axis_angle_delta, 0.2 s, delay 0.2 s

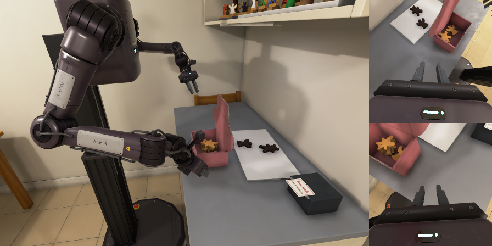R 339 -249 119, 47 32 -82, 56 -83 -1, 30. L 394 306 251, 29 -51 -81, -86 -51 2, 30. Base. Camera 254 -790 607, 5 89 -46, 99 -9 -6

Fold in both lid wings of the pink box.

right position: 5.6 2.2 0.3; rotation: 0.06 -0.34 0.94 14.4
left position: 3.8 -5.7 2.1; rotation: -0.58 -0.38 -0.72 14.5
base: 0.0 0.0 0.0
